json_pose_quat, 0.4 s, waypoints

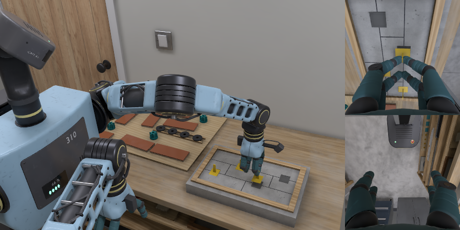R 285 -21 211, 0 0 -100, 0 100 0, 112, tips 19 -66 131, 19 66 131, -19 66 131, -19 -66 131. L 458 435 96, 1 4 -100, 0 -100 -4, 0, tips 19 7 131, 19 -7 131, -19 -7 130, -19 4 130. Base. Camera 676 -406 832, -44 73 -52, 88 47 -7
{"right": {"position": [0.285, -0.021, 0.211], "rotation": [0.001, 0.000, -1.000, 0.001], "gripper": 0.112, "thumb": [0.019, -0.066, 0.131], "index": [0.019, 0.066, 0.131], "middle": [-0.019, 0.066, 0.131], "ring": [-0.019, -0.066, 0.131]}, "left": {"position": [0.458, 0.435, 0.096], "rotation": [0.019, -1.000, -0.001, -0.004], "gripper": 0.000, "thumb": [0.019, 0.007, 0.131], "index": [0.019, -0.007, 0.131], "middle": [-0.019, -0.007, 0.130], "ring": [-0.019, 0.004, 0.130]}, "base": [0.000, 0.000, 0.000]}

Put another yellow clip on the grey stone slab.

{"right": {"position": [0.284, -0.021, 0.211]}, "left": {"position": [0.459, 0.434, 0.092], "rotation": [0.019, -1.000, -0.001, -0.010], "thumb": [0.019, -0.004, 0.126], "index": [0.019, 0.009, 0.122], "middle": [-0.019, 0.007, 0.123], "ring": [-0.019, -0.010, 0.122]}}
